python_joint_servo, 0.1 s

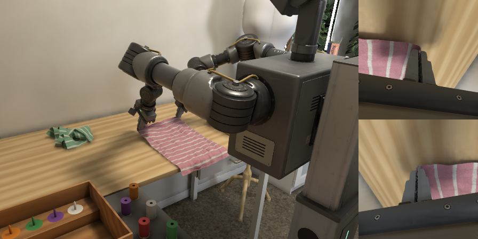R joints 98 10 -122 72 -52 -8 68, 706 -140 829, 44 -2 -90, -90 5 -44, 2. L joints 98 5 -124 70 -50 -6 66, 704 92 830, 44 -3 -90, 90 -5 44, 3. Torso joints 666. Base. Camera -348 790 1392, 69 -61 -39, -65 -76 4
right.servo_j([1.702, 0.166, -2.134, 1.253, -0.915, -0.133, 1.192])
right.gripper.move(0.002)
left.servo_j([1.709, 0.084, -2.156, 1.226, -0.874, -0.098, 1.144])
left.gripper.move(0.003)
torso.move(0.666)
base.move(0.000, 0.000, 0.000)

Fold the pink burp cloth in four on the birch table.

right.servo_j([1.676, 0.125, -2.158, 1.092, -0.861, -0.092, 1.110])
right.gripper.move(0.000)
left.servo_j([1.676, 0.034, -2.168, 1.047, -0.839, -0.047, 1.057])
left.gripper.move(0.005)
torso.move(0.662)
